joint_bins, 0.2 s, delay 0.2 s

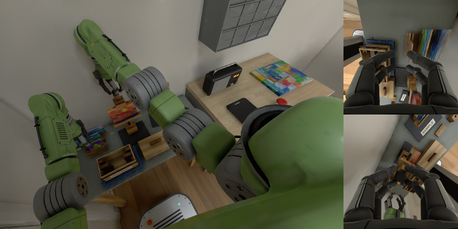R joints -17 66 27 12 128 139 -70, 665 -20 318, -7 0 -100, -83 -56 6, 16, tips 18 -16 146, 18 16 147, -18 16 147, -18 -16 146. L joints 0 7 67 35 117 150 -60, 552 202 180, -9 1 -100, 99 4 -9, 26, tips 19 20 146, 18 -21 147, -18 -21 147, -18 21 146. Torso joints 744. Base. Camera 101 -33 801, 52 -28 -81, -47 -88 0

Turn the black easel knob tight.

128 127 128 130 127 130 133 15 128 131 128 128 125 128 128 125 128 128 131 128 128 128 128 128 128 128 128 52 128 128 128 128 128 128 128 128 128 128 128 128 128 128 128 128
